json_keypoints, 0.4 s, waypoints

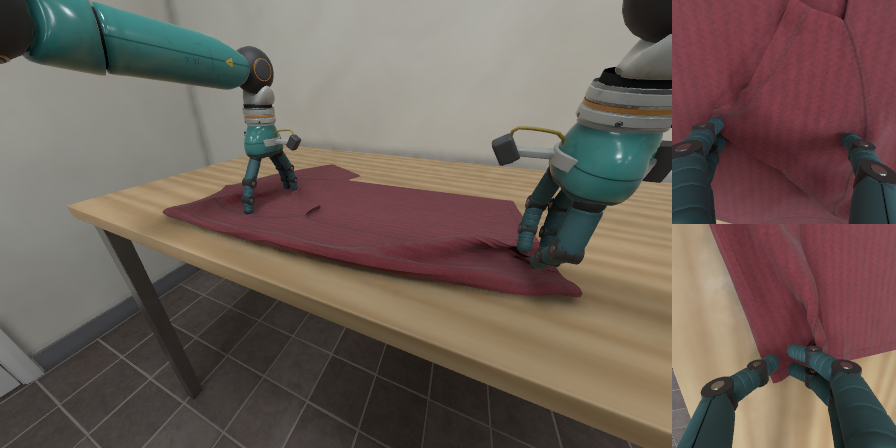R 507 -77 54, 20 0 -98, 98 1 20, 8, tips 0 -14 145, 12 12 147, -12 12 147. L 580 389 19, 1 -1 -100, -100 -1 -1, 126, tips 0 74 145, 12 -73 147, -12 -73 147. Base. Head 26 29. Camera 187 39 218, 79 38 -48, 43 -90 0
{"right": {"points": [483.5, -77.0, 171.2, 493.0, -76.7, 50.7, 521.0, -76.4, 56.3], "thumb": [0.0, -13.8, 145.3], "index": [11.5, 11.8, 146.7], "middle": [-11.5, 11.7, 146.6]}, "left": {"points": [578.8, 390.8, 138.6, 507.0, 388.3, 17.9, 653.0, 390.4, 19.3], "thumb": [0.0, 74.1, 145.4], "index": [11.5, -73.0, 146.6], "middle": [-11.5, -73.2, 146.8]}, "base": [0.0, 0.0, 0.000], "head": [0.450, 0.498]}

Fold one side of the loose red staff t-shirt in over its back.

{"right": {"points": [484.0, -76.3, 152.6, 497.0, -76.1, 32.8, 518.0, -75.8, 37.0], "thumb": [0.0, -13.1, 145.9], "index": [11.5, 10.3, 146.8], "middle": [-11.5, 11.2, 146.6]}, "left": {"points": [578.3, 390.9, 137.0, 507.4, 388.5, 15.9, 653.3, 390.4, 18.3], "thumb": [0.0, 71.5, 146.0], "index": [11.5, -72.8, 146.8], "middle": [-11.5, -73.1, 146.9]}, "base": [0.2, 0.0, 0.000]}
